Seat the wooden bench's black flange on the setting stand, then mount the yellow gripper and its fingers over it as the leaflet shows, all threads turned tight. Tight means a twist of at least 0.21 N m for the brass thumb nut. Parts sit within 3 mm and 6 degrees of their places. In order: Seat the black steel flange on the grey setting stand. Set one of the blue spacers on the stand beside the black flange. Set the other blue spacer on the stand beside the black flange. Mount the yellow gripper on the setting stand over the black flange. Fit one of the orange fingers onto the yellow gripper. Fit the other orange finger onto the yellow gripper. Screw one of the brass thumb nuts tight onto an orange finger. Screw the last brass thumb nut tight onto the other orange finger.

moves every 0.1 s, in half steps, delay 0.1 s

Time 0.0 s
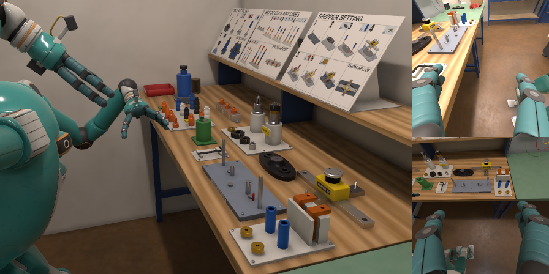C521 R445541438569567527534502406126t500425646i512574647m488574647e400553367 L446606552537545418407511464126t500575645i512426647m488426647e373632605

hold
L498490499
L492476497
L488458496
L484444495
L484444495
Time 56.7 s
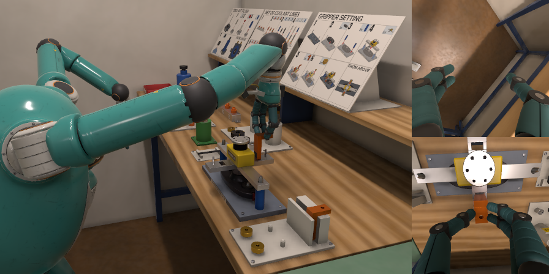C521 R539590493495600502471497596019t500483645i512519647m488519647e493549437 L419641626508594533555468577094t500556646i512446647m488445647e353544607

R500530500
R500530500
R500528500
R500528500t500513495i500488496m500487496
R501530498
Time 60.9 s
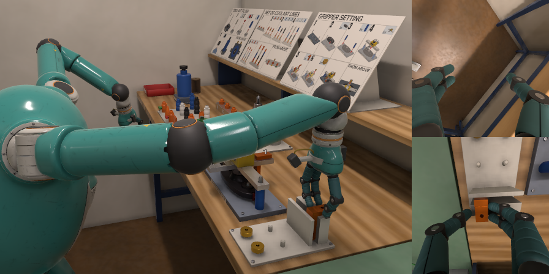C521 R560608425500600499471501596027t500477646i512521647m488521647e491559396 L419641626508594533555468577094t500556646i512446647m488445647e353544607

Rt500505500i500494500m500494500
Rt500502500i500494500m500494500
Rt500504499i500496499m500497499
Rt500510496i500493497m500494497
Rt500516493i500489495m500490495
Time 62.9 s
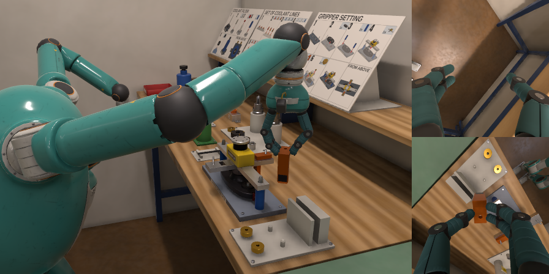C521 R542579445501600499403501524019t500481645i512517647m488517647e488545397 L419641626508594533555469577094t500556646i512446647m488445647e353544607

R442486559499402502500e492480507
R442490559499402502500e498484513
R443492560500400503500e504494518
R442494562502400501500e501488518
R441498563500402500500e501484523
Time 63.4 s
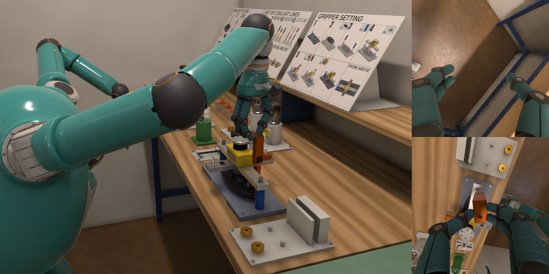C521 R526576461500600500423500436019t500481645i512517647m488517647e487540400 L419641626508594533555468577094t500556646i512446647m488445647e353544607

R437504565499402502500e504492528
R436512567500404503500e509502532
R442526562500410500500
R449536552500418500500
R466542537499436502500
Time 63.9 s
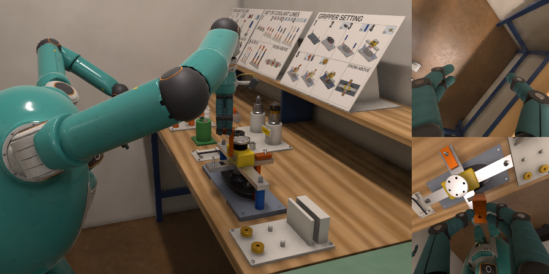C521 R509580478500600499501499400019t500481645i512517647m488517647e489539407 L419641626508594533555468577094t500556646i512446647m488445647e353544607

R483544520499456502500
R492528507502476501500
R498512503
R500502500
hold
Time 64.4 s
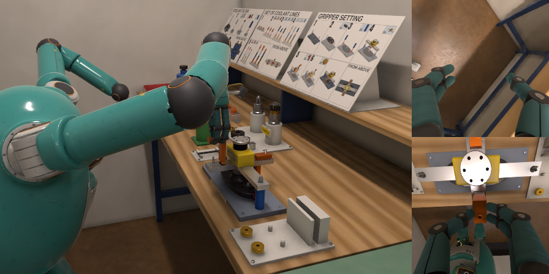C521 R506587482499600499529500404019t500481645i512517647m488517647e491543410 L419641625508594533555468577094t500556646i512446647m488445647e353544606

hold
R499502502500498497500
R496504505502498494500
R496508505501498496500
R499512502
R502518501
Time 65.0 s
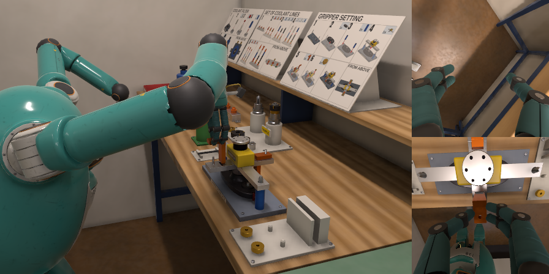C521 R505588483502600500530499405019t500481645i512517647m488517647e491543410 L419641626508594533555468577094t500556646i512446647m488445647e353544607

R502522501
R500528500
R498530499
R500530500
R500528500
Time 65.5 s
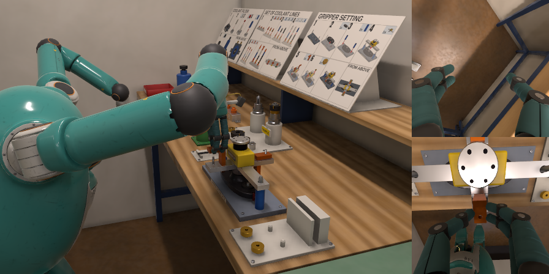C521 R505595483502600500531499405019t500481645i512517647m488517647e492546409 L419641626508594533555468577094t500556646i512446647m488445647e353544607

R500530500e500506493
R500528500
R501524498
R500522500
R500512500
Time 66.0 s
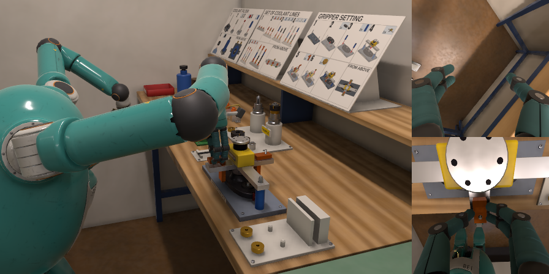C521 R505603483502600500531499405019t500481645i512517647m488517647e493549409 L419641626508594533555468577094t500556646i512446647m488445647e353544607

R500506500
R500504500
hold
hold
Rt500507498i500494498m500494498
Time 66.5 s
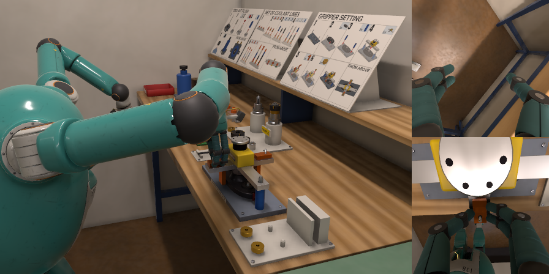C521 R505604483502600500530499405019t500481645i512517647m488517647e493550408 L419641626508594533555468577094t500556646i512446647m488445647e353544607

R500500500500502500500t500501500i500499500m500499500
R500484500t500498500i500502500m500502500
R501468498500500500500t500498500i500503500m500503500
R503462490500496500500t500497500i500504500m500504500
R506468475500490500500t500492500i500509500m500508500
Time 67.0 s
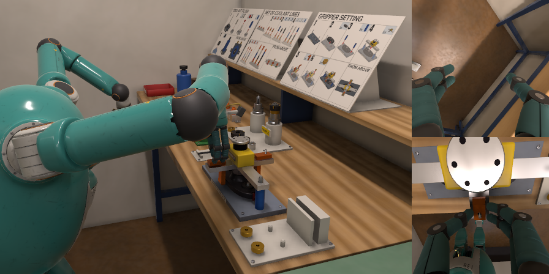C521 R505600483502600500530499405023t500479645i512519647m488519647e492548409 L419641626508594533555468577094t500556646i512446647m488445647e353544607

R515486449500482500500t500491500i500510500m500510500
R522504427499476502500
R527522408500468503500
R529532400500460503500
R530538395499458502500e466516418
